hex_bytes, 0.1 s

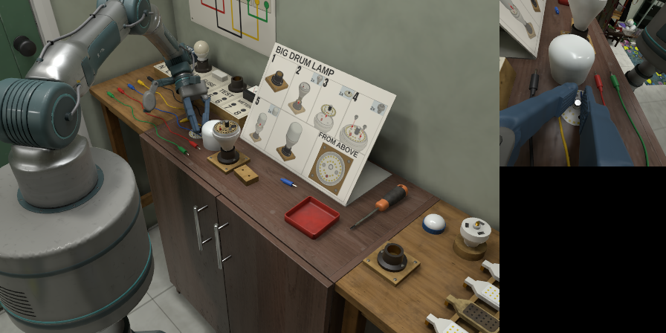R -189 839 1266, 27 61 -74, -94 -1 -35, 10. Base. Camera 863, -2 62 79, 100 4 0

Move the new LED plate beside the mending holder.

8868577D4800800800E8D800800800
